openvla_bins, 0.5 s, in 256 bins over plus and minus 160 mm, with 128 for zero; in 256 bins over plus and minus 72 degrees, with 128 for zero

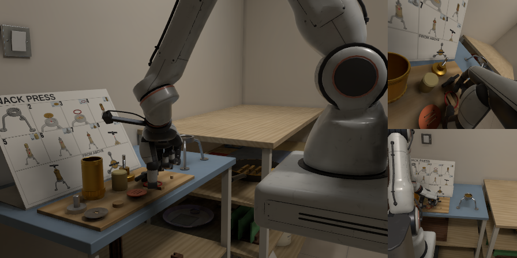R -111 154 922, 1 99 16, -5 -16 99, 24, tips 23 34 155, 24 98 157, 9 62 94, -14 59 84, -31 57 76. Base. Camera 324, 0 -99 -17

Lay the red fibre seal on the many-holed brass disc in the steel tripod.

139 93 162 128 128 128 18 128 128 128 128 128 128 128 128 128 128 128 128 128 128 128 128 128 128
